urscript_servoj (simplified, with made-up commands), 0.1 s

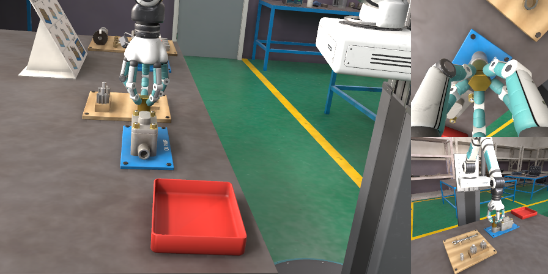R joints -6 41 104 0 34 -166, 581 58 101, 0 0 -100, -99 12 0, 31, tips 0 -22 146, 22 -7 147, 15 18 148, -15 19 148, -21 -7 147. Torso joints 715. Camera 346 1198 441, 6 -94 -35, -99 -10 9
servoj([-0.1113, 0.7220, 1.8215, -0.0046, 0.5992, -2.9053])
rq_move(205)
set_thumb([0.000, -0.022, 0.146])
set_index([0.022, -0.007, 0.147])
set_middle([0.015, 0.018, 0.148])
set_ring([-0.015, 0.019, 0.148])
set_little([-0.021, -0.007, 0.147])
set_torso([0.715])

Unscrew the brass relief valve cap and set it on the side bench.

servoj([-0.1119, 0.7222, 1.8212, -0.0050, 0.6009, -2.7692])
rq_move(198)
set_thumb([0.000, -0.026, 0.146])
set_index([0.026, -0.008, 0.146])
set_middle([0.017, 0.022, 0.147])
set_ring([-0.017, 0.023, 0.147])
set_little([-0.025, -0.008, 0.146])
